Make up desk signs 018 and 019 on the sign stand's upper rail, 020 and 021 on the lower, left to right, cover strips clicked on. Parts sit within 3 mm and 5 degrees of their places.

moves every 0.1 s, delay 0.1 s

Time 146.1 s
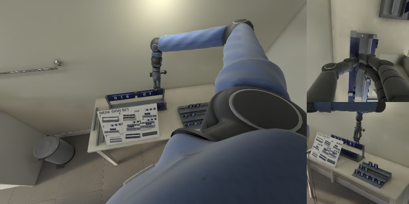C552 R506686431500600495518495402000t500490676i515510677m485510678e599563397 E459552

R500515498t500508496i500493497m500493497
R500513498t500499500i500501500m500501500
R500506499t500498500i500502500m500502500
Rt500497500i500503500m500503500
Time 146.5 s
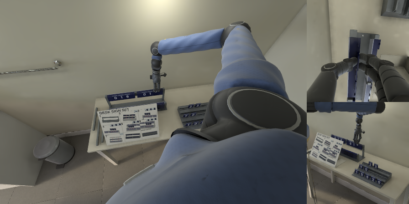C552 R507693431500600495518495402001t500488676i515511678m485511678e598565397 E459552

R500498498t500496500i500504500m500504500
Rt500493500i500506500m500507500
hold
Rm500504500
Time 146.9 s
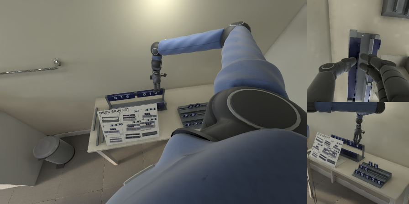C552 R507693431500600495518495402011t500483676i515516677m485516678e598565397 E459552

hold
R500497499
R500490498
R502482497
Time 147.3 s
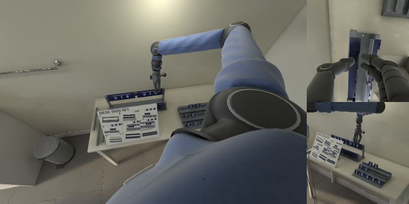C552 R507692431500600495518495402016t500480676i515518678m485519678e598565397 E459552

R511479492
R522482487
R534490480499500500500
R542498476
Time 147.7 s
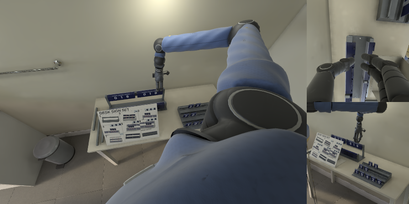C552 R513685428500600495518495402016t500480676i515518678m485519678e605563394 E459552

R544504474e537493478
R544508474
R543510474
R543512473
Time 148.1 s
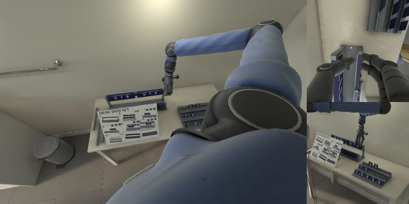C552 R532688417500600494518495402016t500480676i515518678m485519678e620560385 E459552

R543512474
R544513474499501499500
R543513474
R543513475
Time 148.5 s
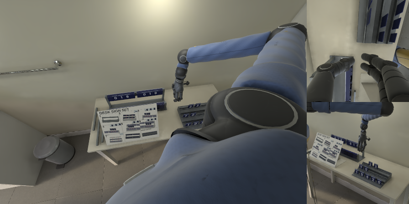C552 R550694407501600494518494402016t500480676i515518678m485519678e635559373 E459552

R543515475
R543516475
R542517475
R541518476e520493476
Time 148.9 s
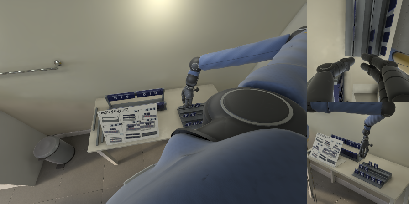C552 R569701397501600493518493402016t500480676i515518678m485519678e646555362 E459552

R539519478
R534519481500500500500
R526515486
R518511490
